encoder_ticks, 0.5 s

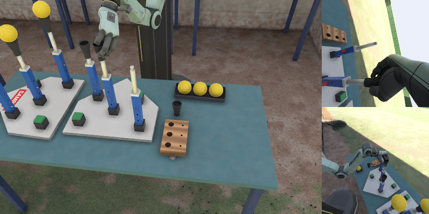R joints 73 35 107 12 -92 -57, 309 -639 380, -18 -54 -82, 93 -36 4, 25, tips 17 34 148, 32 76 149, 7 81 150, -13 52 68. Torso joints 626. Base. Camera 1193 -1075 991, -54 46 -71, 67 74 -3
2877,2449,3262,2184,998,1399,25,17,34,148,32,76,149,7,81,150,-13,52,68,626,0,0,2048

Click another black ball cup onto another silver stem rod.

2875,2427,3261,2182,1026,1394,10,24,79,127,27,54,141,7,57,139,-13,52,68,626,0,0,2048
